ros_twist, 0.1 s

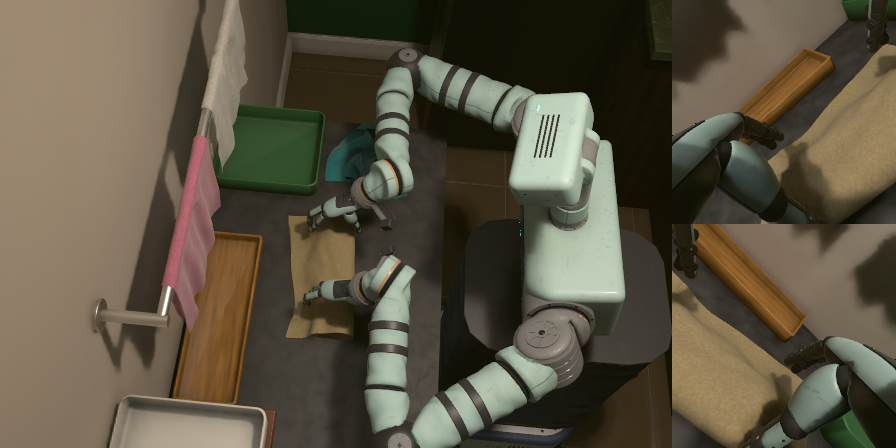R 487 -53 65, 4 9 -99, 100 5 5, 81, tips 13 -10 103, 18 89 104, 3 90 105. L 476 108 65, 5 -8 -100, -100 -6 -4, 81, tips 13 10 103, 18 -89 104, 3 -90 105. Base. Camera 439 671 1471, 3 -46 -89, -100 -9 2

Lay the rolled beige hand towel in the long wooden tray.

right_twist: {linear: {x: -0.003, y: -0.004, z: -0.016}, angular: {x: 0.00, y: 0.00, z: 0.00}}
right_gripper: {position: 0.081}
right_thumb: {thumb_x: 0.000, thumb_y: 0.000, thumb_z: 0.000}
right_index: {index_x: 0.000, index_y: 0.000, index_z: 0.000}
right_middle: {middle_x: 0.000, middle_y: 0.000, middle_z: 0.000}
left_twist: {linear: {x: -0.004, y: 0.006, z: -0.014}, angular: {x: 0.00, y: 0.00, z: 0.00}}
left_gripper: {position: 0.081}
left_thumb: {thumb_x: 0.000, thumb_y: 0.000, thumb_z: 0.000}
left_index: {index_x: 0.000, index_y: 0.000, index_z: 0.000}
left_middle: {middle_x: 0.000, middle_y: 0.000, middle_z: 0.000}
cmd_vel: {linear: {x: 0.000, y: 0.000}, angular: {z: 0.00}}
